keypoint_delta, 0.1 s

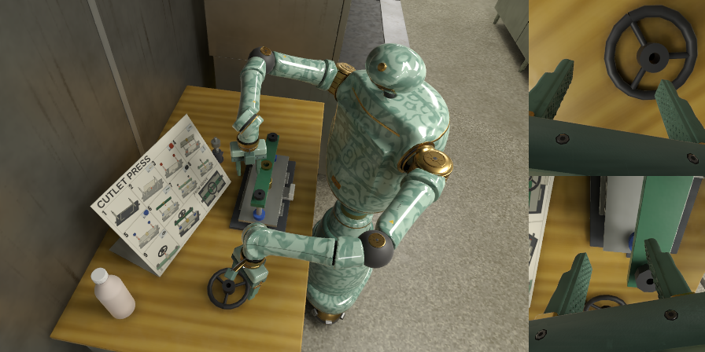R -29 877 782, 0 100 0, 99 0 16, 53. L -35 991 434, -20 97 -14, -57 0 82, 80. Base. Camera 2051, 2 76 65, 100 -3 0

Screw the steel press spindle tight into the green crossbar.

R500500500 L500500500501499501501499501 B507509458
